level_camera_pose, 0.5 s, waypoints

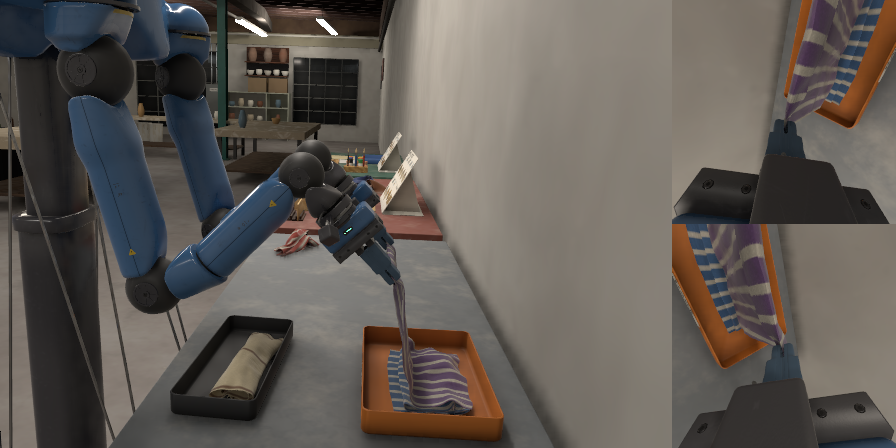R 103 294 929, 69 72 -3, 72 -69 -4, 2. L 112 291 1141, 69 72 -3, -72 69 4, 3. Base. Camera 1342, 1 22 98, 100 -4 0
R526574482569572497572431496002 L528573535569572497428569504003 B500500500

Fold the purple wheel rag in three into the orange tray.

R529577482566575497575434496000 L531577535566575497425566503006
